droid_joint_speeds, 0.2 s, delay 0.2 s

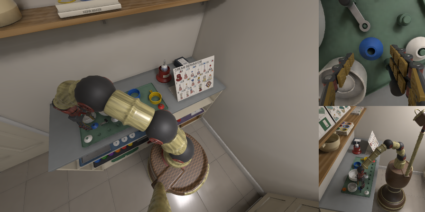R joints -30 28 28 73 0 52 -16, 610 334 63, 0 0 -100, -72 70 0, 70. Torso joints 143. Base. Camera 30 151 820, 40 -35 -85, -66 -75 1

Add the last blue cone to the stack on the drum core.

[0.00, 0.06, 0.03, -0.01, 0.00, -0.07, 0.00, 0.47, 0.000, 0.000, 0.000, 0.00]
